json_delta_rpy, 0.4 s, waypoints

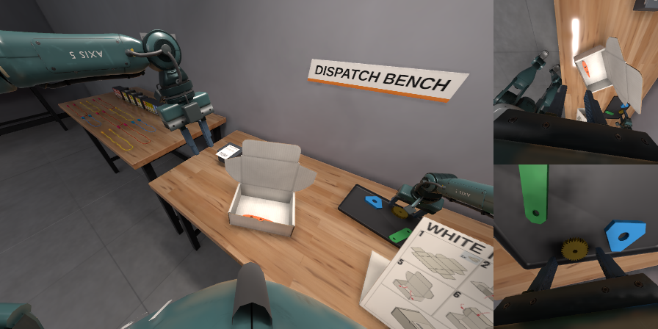R 521 -624 820, 23 -22 -95, 67 75 -1, 72. L 474 126 1143, -6 -22 -97, 66 -74 13, 33. Base. Head 1 40. Camera 115 2 1385, 76 2 -64, 2 -100 0

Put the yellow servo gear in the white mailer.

{"right": {"position": {"x": 0.6, "y": 0.3, "z": -19.0}, "rotation": {"roll": -0.2, "pitch": -0.5, "yaw": 0.3}}, "left": {"position": {"x": -0.4, "y": 0.3, "z": 0.3}}, "base": {"forward": 0.0, "left": -0.2, "turn_left": 0.0}, "head": {"pan": -0.1, "tilt": 0.0}}
